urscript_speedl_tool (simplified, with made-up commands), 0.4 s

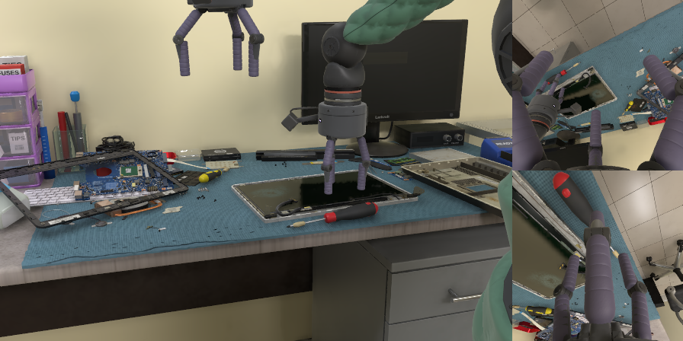R 148 288 903, 0 100 0, 31 0 -95, 61. L -45 75 759, 0 100 0, -97 0 -25, 102. Camera 364, 0 28 96, 100 2 0

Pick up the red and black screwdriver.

right: speedl(in_tool([0.001, 0.003, 0.067, 0.00, 0.00, 0.00]), a=5)
right: rq_move(102)
left: speedl(in_tool([0.000, 0.000, 0.000, 0.00, 0.00, 0.00]), a=5)
left: rq_move(0)
